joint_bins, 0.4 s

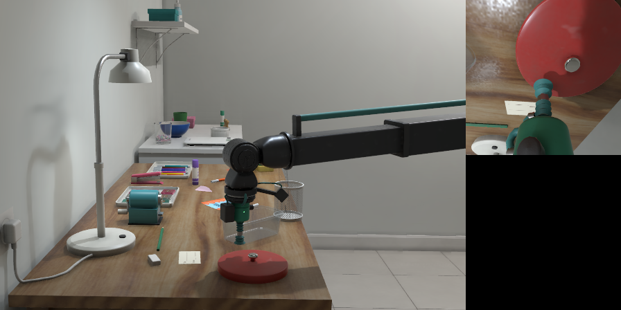R joints -64 86 286 254 0 -86 -4, 495 917 47, 0 0 -100, -93 37 0, 40. Torso joints 553. Camera -283 1708 451, 70 -69 -19, -70 -71 1

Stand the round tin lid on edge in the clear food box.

128 125 129 129 128 130 128 255 128
